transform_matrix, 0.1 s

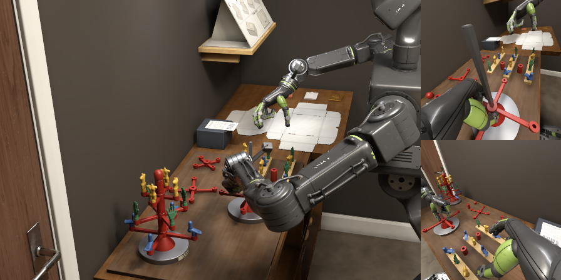R 411 -309 167, -20 57 -80, 94 33 0, 77, tips 15 0 124, 23 90 125, 6 94 125, -10 40 66, -22 39 60. L 415 22 74, -32 -32 -89, -71 71 0, 12, tips 15 -29 124, 15 -67 125, 7 -45 63, -11 -43 56, -22 -42 51. Base. Camera 82 1457 926, 27 -87 -42, -96 -29 -3
right matrix: -0.264 0.943 -0.201 0.411 0.750 0.332 0.571 -0.309 0.606 0.000 -0.796 0.167; gripper: 0.077; thumb: 0.015 0.000 0.124; index: 0.023 0.090 0.125; middle: 0.006 0.094 0.125; ring: -0.010 0.040 0.066; little: -0.022 0.039 0.060
left matrix: -0.631 -0.707 -0.320 0.415 -0.632 0.708 -0.316 0.022 0.450 0.003 -0.893 0.074; gripper: 0.012; thumb: 0.015 -0.029 0.124; index: 0.015 -0.067 0.125; middle: 0.007 -0.045 0.063; ring: -0.011 -0.043 0.056; little: -0.022 -0.042 0.051
base: 0.000 0.000 0.000

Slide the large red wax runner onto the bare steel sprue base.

right matrix: -0.293 0.931 -0.218 0.413 0.747 0.365 0.556 -0.308 0.597 0.001 -0.802 0.172; gripper: 0.055; thumb: 0.015 0.012 0.124; index: 0.023 0.078 0.125; middle: 0.006 0.082 0.125; ring: -0.010 0.040 0.067; little: -0.021 0.039 0.060
left matrix: -0.630 -0.707 -0.321 0.415 -0.633 0.708 -0.314 0.023 0.450 0.005 -0.893 0.081; gripper: 0.021; thumb: 0.015 -0.021 0.124; index: 0.015 -0.073 0.125; middle: 0.007 -0.044 0.066; ring: -0.011 -0.042 0.058; little: -0.022 -0.041 0.052
